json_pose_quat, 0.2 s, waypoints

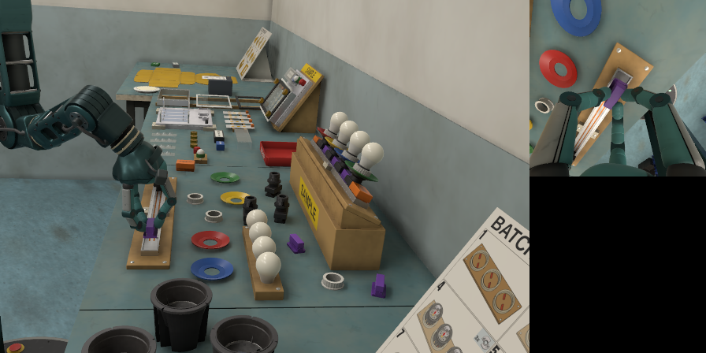R 399 -151 867, 11 2 -99, -98 -17 -11, 15, tips 0 -20 152, 12 7 150, -12 7 150. Base. Camera 630 -1074 1318, -1 94 -34, 100 4 7
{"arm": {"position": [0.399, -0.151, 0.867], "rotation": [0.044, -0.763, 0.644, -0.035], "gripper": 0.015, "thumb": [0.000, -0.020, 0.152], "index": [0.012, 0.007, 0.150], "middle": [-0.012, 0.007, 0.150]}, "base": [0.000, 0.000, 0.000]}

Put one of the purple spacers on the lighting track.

{"arm": {"position": [0.399, -0.152, 0.859], "rotation": [0.042, -0.761, 0.646, -0.037], "gripper": 0.000, "thumb": [0.000, -0.010, 0.148], "index": [0.006, 0.002, 0.147], "middle": [-0.007, 0.003, 0.147]}}
